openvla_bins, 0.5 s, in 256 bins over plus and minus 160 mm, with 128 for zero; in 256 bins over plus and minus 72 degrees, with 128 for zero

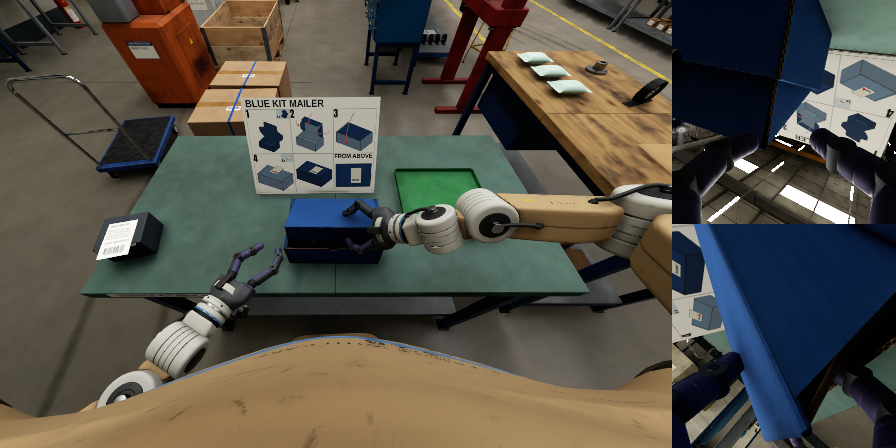R 31 10 572, -63 0 78, 8 99 6, 53, tips 0 -37 146, 0 33 146. L -161 62 527, 42 -62 66, -90 -18 40, 37, tips 0 27 146, 0 -26 146. Base. Head -2 56. Camera 614, 0 -55 -83

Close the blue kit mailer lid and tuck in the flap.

128 131 131 132 128 128 77 128 128 128 128 128 128 128 128 128 128 128 128 75 128 128 128 128 128 128 128 128 128 128 128
